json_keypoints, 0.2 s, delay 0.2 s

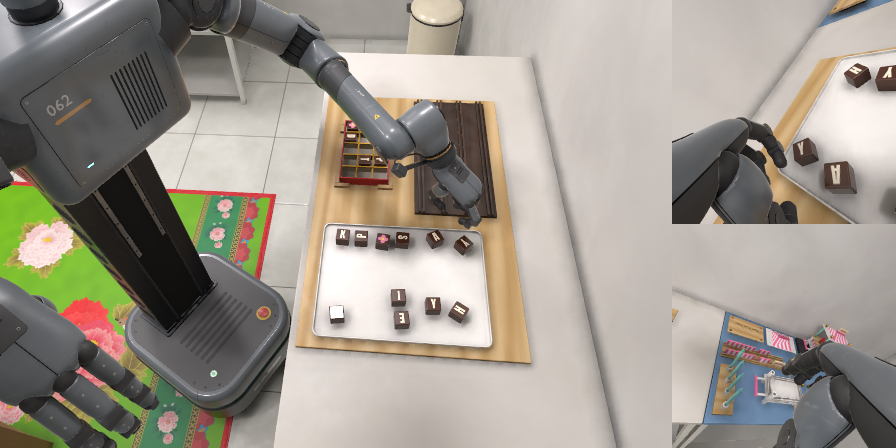R 461 -257 456, 1 -1 -100, 100 0 1, 96, tips 17 -13 122, 29 106 123, 6 107 125, -18 107 121. L 585 366 62, -1 1 -100, -100 0 1, 21, tips 17 -20 107, 26 -73 109, 6 -44 74, -13 -40 66. Camera 731 -229 890, -34 44 -83, 82 57 -3
{"right": {"points": [460.4, -256.5, 575.7, 403.3, -257.5, 455.3, 519.3, -257.2, 456.1], "thumb": [16.8, -12.7, 121.9], "index": [29.1, 106.0, 123.5], "middle": [5.6, 107.0, 124.6], "ring": [-18.0, 106.8, 121.1]}, "left": {"points": [585.8, 364.1, 181.7, 564.2, 365.6, 61.8, 605.7, 365.8, 61.5], "thumb": [17.1, -20.1, 107.2], "index": [26.3, -72.5, 109.0], "middle": [5.6, -43.6, 74.4], "ring": [-13.1, -40.5, 66.5]}}

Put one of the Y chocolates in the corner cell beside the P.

{"right": {"points": [460.7, -258.2, 575.3, 403.4, -258.5, 455.0, 519.4, -258.7, 455.6]}, "left": {"points": [633.4, 337.4, 173.6, 612.7, 341.4, 53.6, 654.4, 335.9, 53.6], "thumb": [17.0, -20.1, 107.2], "index": [26.6, -72.5, 108.9], "middle": [5.6, -43.6, 74.5], "ring": [-13.2, -40.4, 66.6]}}
